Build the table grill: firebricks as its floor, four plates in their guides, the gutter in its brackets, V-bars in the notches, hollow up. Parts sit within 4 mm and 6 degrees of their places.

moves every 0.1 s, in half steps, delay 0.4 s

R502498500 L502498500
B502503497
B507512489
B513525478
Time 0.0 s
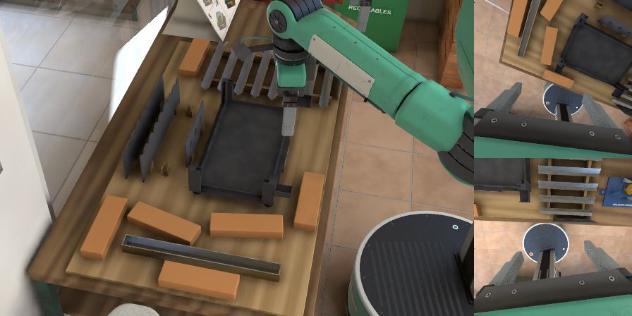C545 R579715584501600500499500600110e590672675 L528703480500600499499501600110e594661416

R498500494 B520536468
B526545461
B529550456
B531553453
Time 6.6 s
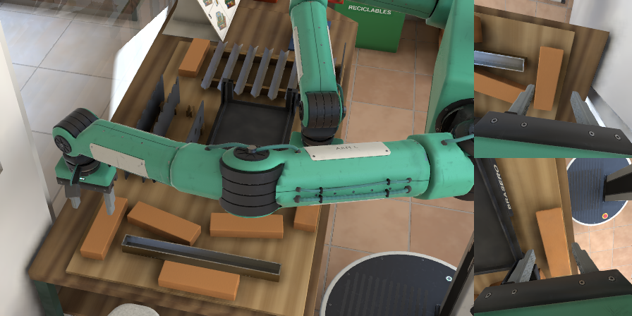C545 R549770495501600501598499479066e547684581 L431762469500600500403500522066e512689424

hold
R502498501
R502496501500500500460
R502498501500500500460
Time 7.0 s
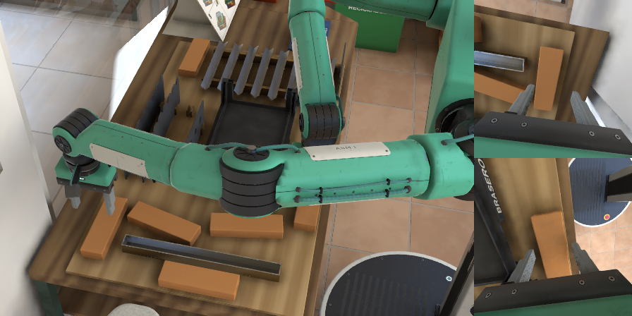C545 R549776495501600501598499479066e547687581 L431762468500600500403500522066e512689424

R502498501500500500460
R502498501500500500490
R502498501501500502490
R502498501501500502490
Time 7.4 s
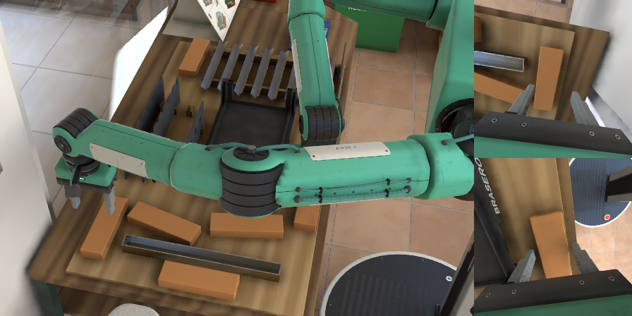C545 R549776495501600501598499479050e547687581 L431762468500600500403500522066e512689424

hold
hold
hold
hold
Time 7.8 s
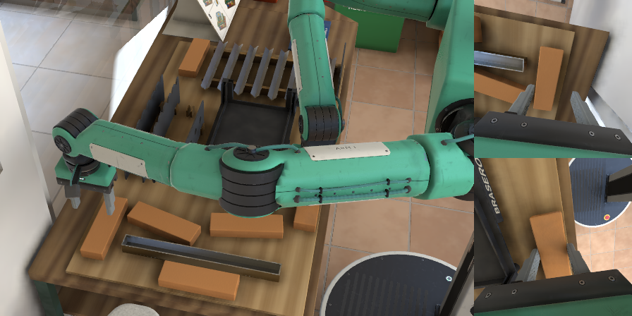C545 R549776495501600501598499479049e547687581 L431762468500600500403500522066e512689424

R501474502500498500500
R500444506500496500500
R497416513500492500500
R494402522498486501500
R487412537498478501500
R480434549500470500500
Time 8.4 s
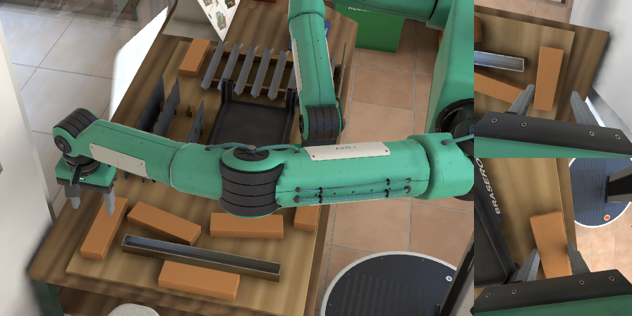C545 R549771495501600501598499480049e547684582 L431762468500600500403500522066e512689424

R476460556500464500500
R472482559500462500500
R472492559500462500500e518504553
R474494559501464502500e519502549
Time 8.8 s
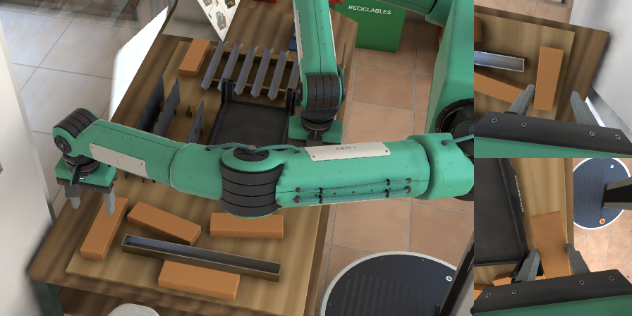C545 R546754503501600501600499496049e551676592 L431762468500600500403500522066e512689424

R476492558501464502500e520506551
R476492558500462500500e520512551
R474494559500462500500e522512550
R473494561500462500500e523512546
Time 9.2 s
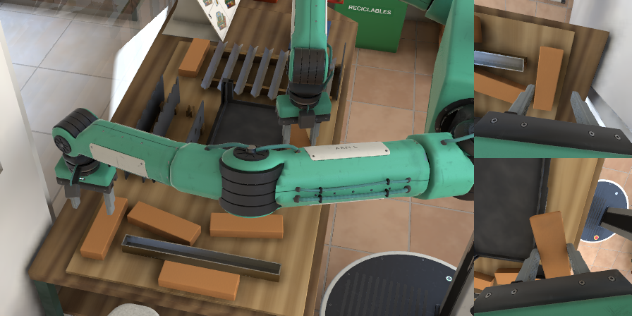C545 R540752514501600501598499521049e556676603 L431762469500600500403500522066e512689424

R475492561500462500500e525508545
R474492559500462500500e524508541
R474492559500462500500e523510537
R476492558500462500500e525508539
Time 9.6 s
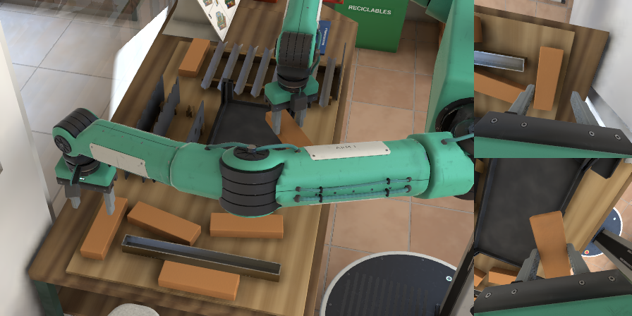C545 R534751526500600501588499548049e560678614 L431762468500600500403500522066e512689424

R476492558500464500500
R474492559500464500500
R474492559500462500500
R474492559500462500500
